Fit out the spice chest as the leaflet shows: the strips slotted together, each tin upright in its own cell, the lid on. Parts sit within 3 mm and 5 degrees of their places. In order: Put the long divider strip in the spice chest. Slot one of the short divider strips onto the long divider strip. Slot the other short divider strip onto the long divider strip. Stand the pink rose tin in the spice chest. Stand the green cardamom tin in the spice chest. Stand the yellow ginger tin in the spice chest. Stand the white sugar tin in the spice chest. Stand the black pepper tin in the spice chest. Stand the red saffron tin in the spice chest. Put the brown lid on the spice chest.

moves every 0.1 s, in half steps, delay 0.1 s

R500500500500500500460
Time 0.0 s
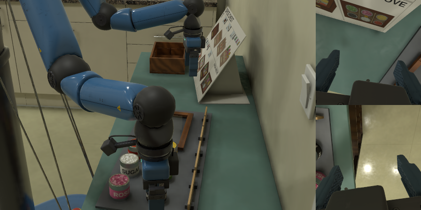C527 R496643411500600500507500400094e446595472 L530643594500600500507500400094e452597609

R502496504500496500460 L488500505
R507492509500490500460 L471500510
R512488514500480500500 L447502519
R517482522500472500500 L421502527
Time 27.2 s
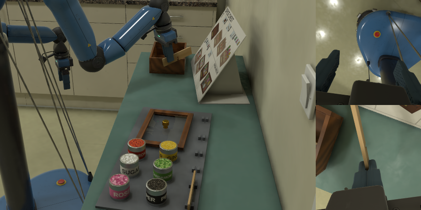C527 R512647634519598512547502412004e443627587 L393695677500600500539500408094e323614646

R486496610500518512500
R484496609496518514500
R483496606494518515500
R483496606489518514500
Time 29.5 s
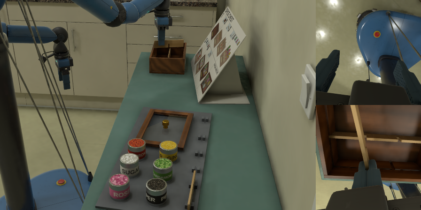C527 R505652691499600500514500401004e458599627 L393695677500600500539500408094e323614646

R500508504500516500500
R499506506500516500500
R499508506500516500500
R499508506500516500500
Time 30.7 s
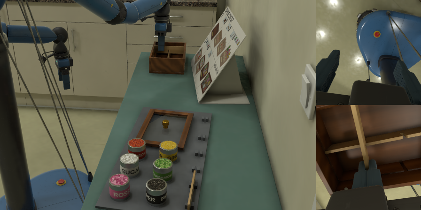C527 R505659693500600500489500401004e458597628 L393695677500600500539500408094e323614646

R501504503502498501500
hold
R500500500
hold
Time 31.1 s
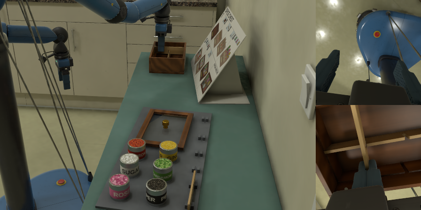C527 R505660694499600500490500400004e459596629 L394695677500600500539500408094e323615646

hold
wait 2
R500504500
R500508500
R500512500
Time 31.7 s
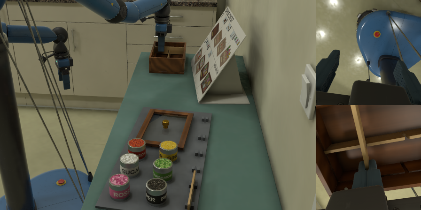C527 R505660694499600500490500401004e459596629 L393695677500600500539500408094e323614646

R500512500
R500512500
R500510500
R500510500
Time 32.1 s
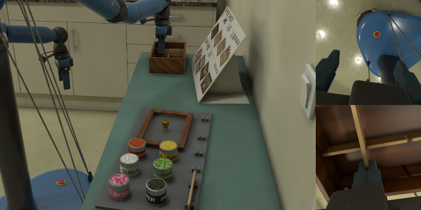C527 R505662694499600500490500400004e459596629 L393695677500600500539500408094e323614646

R500510500
R500512500
R500512500
R500510500
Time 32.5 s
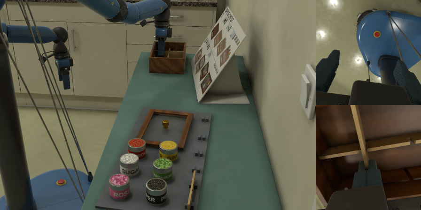C527 R505665694499600500490500400004e459595629 L393695677500600500539500408094e323614646

R500510500
R500508500
hold
hold
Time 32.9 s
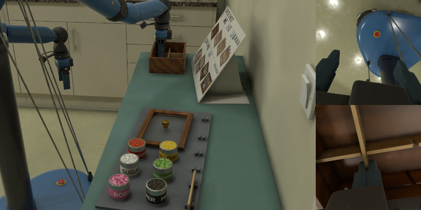C527 R505667694499600500490500400004e460595630 L393695677500600500539500408094e323614646

R500502500500500500512
hold
hold
hold
R500494500
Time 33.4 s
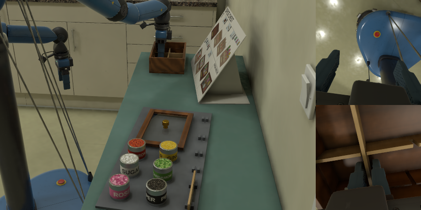C527 R505667694499600500490500400016e460595630 L393695677500600500539500408094e323615646

R500476500499500497500
R500456500
R500438500
R501428491500502500500
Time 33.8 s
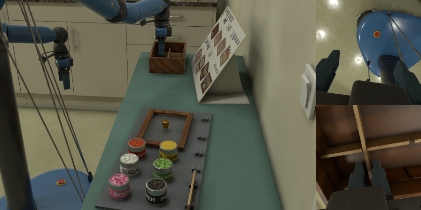C527 R505662694500600500490500400016e459596629 L394695677500600500539500408094e323614646

R504442463500508500500
R505464429500516500508
R508484405499520502500
R511496392500522500500
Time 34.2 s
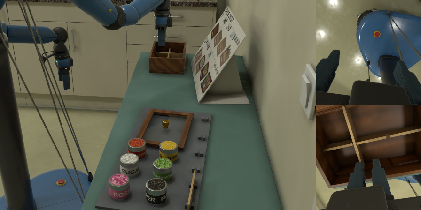C527 R506650686501600501484501401016e457603623 L393695677500600500539500408094e323615646

R513500389507522492500
R512502391514522488500
R512502391514524488500
R512502391512524488500
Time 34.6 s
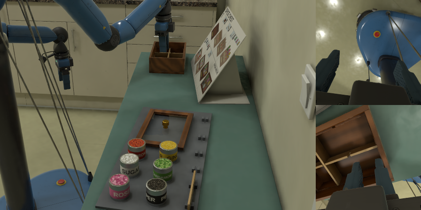C527 R508649662506600506468508405024e452618605 L394695677500600500539500408094e323615646

R514502390509524489500
R514502390505524491500
R513502389502524492500
R513502389501522494500
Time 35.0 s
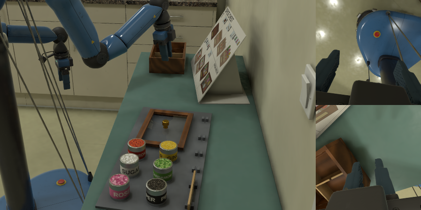C527 R510649638516598512453518414024e443627589 L393695677500600500539500408094e323614646

R514502387500522496500
R512502386500524496500
R511502388500524496500
R511502388499524497500
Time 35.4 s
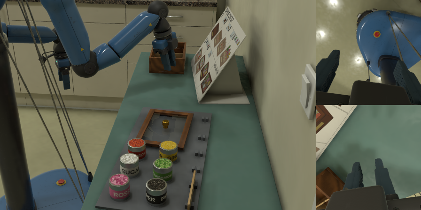C527 R513649614522597510440522423024e436631578 L393695677500600500539500408094e323614646

R511502388497524498500
R512502386497524498500
R512502386496522500500
R512500386496522500500
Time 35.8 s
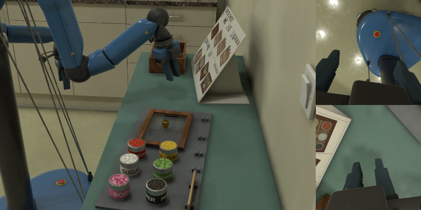C527 R515649589525597506427523435024e432632572 L393695677500600500539500408094e323614646

R510500385496524500500
R510502385497524501500
R510502385496524502500
R510502385496524502500
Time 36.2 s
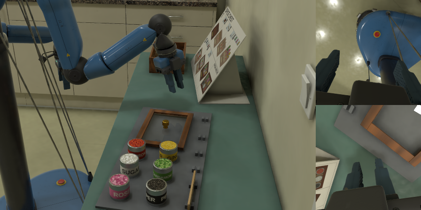C527 R516650564525597500417521448024e432632568 L393695677500600500539500408094e323614646

R511502388496524502500
R511502388498524503500
R509500387498524503500
R507500386499522506500
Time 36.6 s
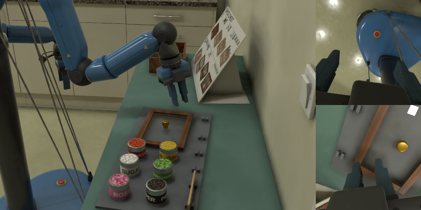C527 R518650539523597494409519463024e437631563 L393695677500600500539500408094e323614646

R509500387500522507500
R509500387502524508500
R509500387504524509500
R508500388506524510500
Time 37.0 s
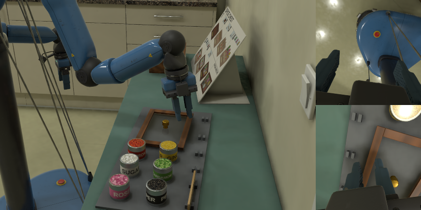C527 R519650515516598492403514480024e446627553 L393695677500600500539500408094e323614646

R507500390506522513500
R507500390508522514500
R507500390511524513500
R506500392509524512500
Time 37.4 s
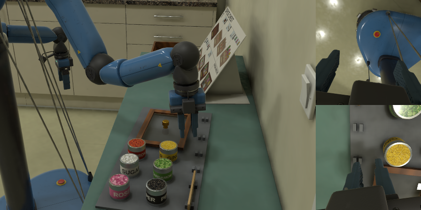C527 R521650490506600496400505498024e457618538 L393695677500600500539500408094e323614646

R507498397503522507500
R509498407499518502500
R506498431498514499500
R505498456498508499500
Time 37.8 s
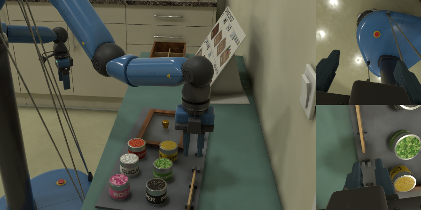C527 R522651468499600500401499514024e465604523 L394695677500600500539500408094e323614646

R504500481498504499500
hold
R500500500500500500500
hold
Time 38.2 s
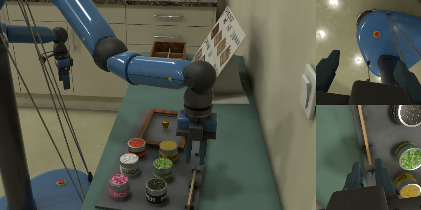C527 R522651462500600500402500518024e466600519 L393695677500600500539500408094e323614646

hold
R498516496500502500500
R498534492
R499546490500502500500
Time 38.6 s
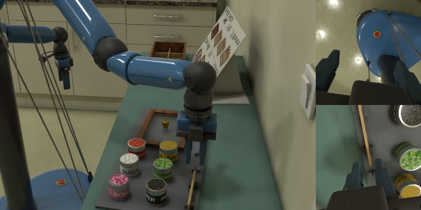C527 R522652462500600500402500519024e466599519 L393695677500600500539500408094e323614646

R498548492
R499542495
R501532498
R500528500
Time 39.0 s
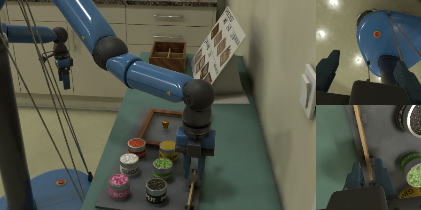C527 R522662460499600500402499520024e466598517 L394695677500600500539500408094e323614646

R499524502
R499514502
hold
hold
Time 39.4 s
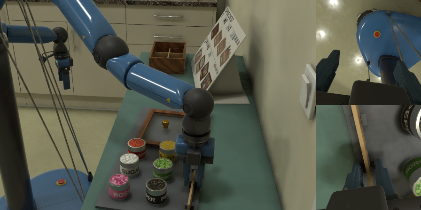C527 R522667460500600500402500520024e467598517 L393695677500600500539500408094e323614646

R500498500500502500476
hold
hold
hold
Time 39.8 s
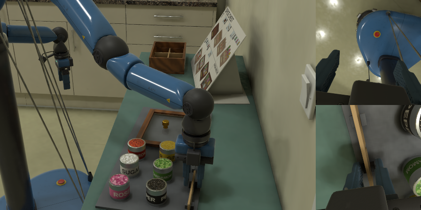C527 R522667460500600500402500520018e467598517 L393695677500600500539500408094e323614646

hold
hold
hold
hold
R500478500
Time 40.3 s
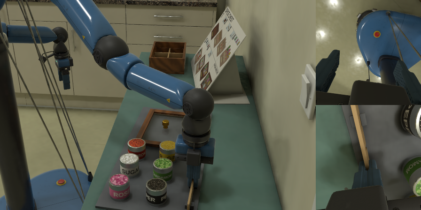C527 R522667460500600500402500520004e467598517 L393695677500600500539500408094e323614646

R501456503499498497500
R498442522499496497500
R494440545500492500500
R493454575501486503500
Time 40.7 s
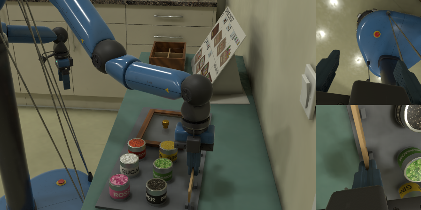C527 R522657464501600499402501518004e465601519 L393695677500600500539500408094e323614646

R491474597502482501500
R491488606499480497500
R492494607494480494500
R492498607492480490500
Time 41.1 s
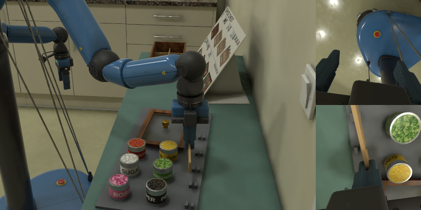C527 R520652484503600498400503505004e460613532 L394695677500600500539500408094e323615646

R492498607492480486500
R493496605492480486500
R495496606493480489500
R494498608496480491500
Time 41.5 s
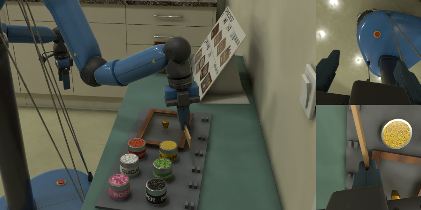C527 R519651507513599492401512489004e450624548 L393695677500600500539500408094e323614646

R494498608498480492500
R493498610498480492500
R491496609500480493500
R491496609501480494500
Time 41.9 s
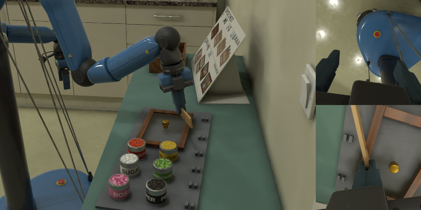C527 R517650531521597491405518474004e440630559 L394695677500600500539500408094e323614646

R493496610503480495500
R493498610503478495500
R491498609504478498500
R491496609504480498500
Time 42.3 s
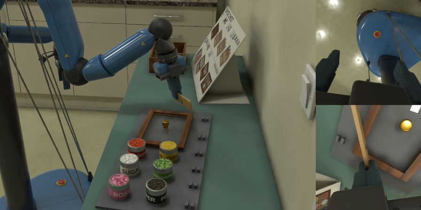C527 R516649555525597496411522460004e433632566 L393695677500600500539500408094e323614646

R493496610504480498500
R492496612505478499500
R490498610505478499500
R490498610504480500500
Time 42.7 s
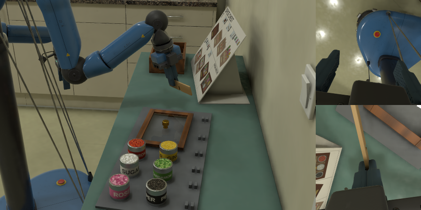C527 R514648579527596502419524447004e430632570 L393695677500600500539500408094e323614646

R490496610504480500500
R490496610504480500500
R490496610503480502500
R490496610502478504500
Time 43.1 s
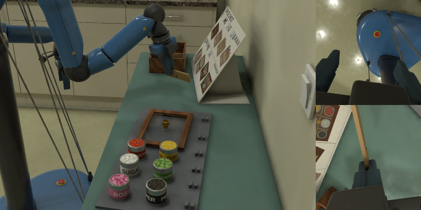C527 R512648603526596508428525436004e431632574 L393695677500600500539500408094e323614646

R490496610502478504500
R490496610502480504500
R488496609501480503500
R488496609500480504500
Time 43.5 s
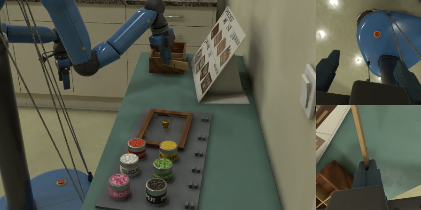C527 R510647627521597513438523425004e437630582 L393695677500600500539500408094e323614646

R488496609499480506500
R488496609496480507500
R489496608495480509500
R488496607491480511500
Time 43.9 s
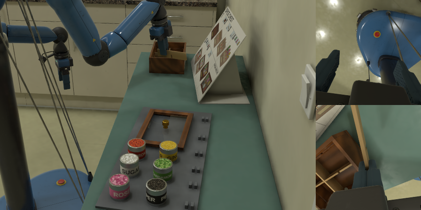C527 R507646651515598512449518416004e444625594 L393695677500600500539500408094e323614646

R487496604488480512500
R487498597486482512500
R487502585485484514500
R490508559489488510500
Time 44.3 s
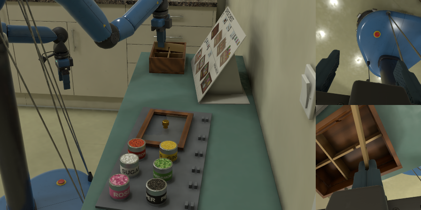C527 R505646673504600504460505408004e452615611 L393695677500600500539500408094e323614646

R497514533495492504500
R500510512
hold
hold
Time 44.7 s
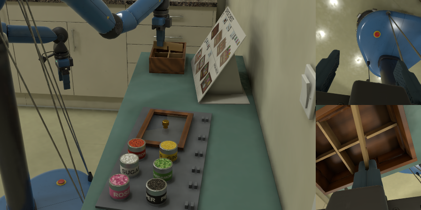C527 R504648679500600500465500406004e455608618 L393695677500600500539500408094e323614646

hold
R500510500501502503500
R500520500501500503500
R500520500501496503500
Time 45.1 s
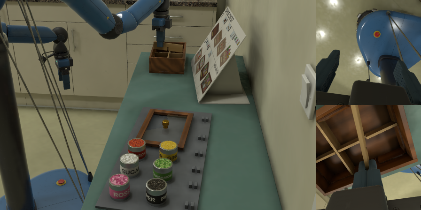C527 R504650679499600500464500407004e455608618 L393695677500600500539500408094e323614646

R499516497500490500500
R500512496500486500500
R499510495500484500500
R499508495500484500500
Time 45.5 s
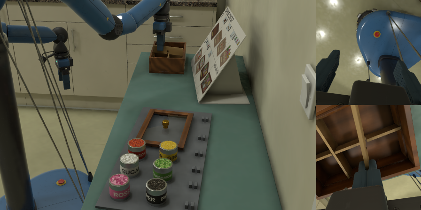C527 R504653679499600500472500404004e455609617 L393695677500600500539500408094e323614646

R499506495500484500500
R499506495500484500500
R500508496500484500500
R499512497500488500500
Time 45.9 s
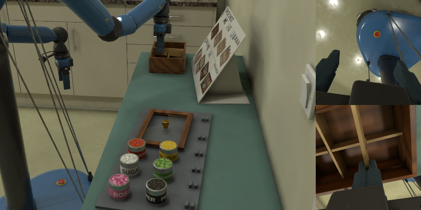C527 R503655677499600500484500401004e455610616 L394695677500600500539500408094e323614646

R500516500500490500500
R499514502
R500510500
R499508495500502500500
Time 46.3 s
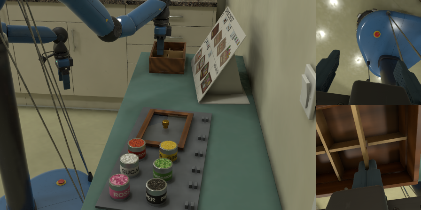C527 R504658677499600500490500400004e454610616 L393695677500600500539500408094e323614646

R498506492
R498508492499502502500
hold
R501502498
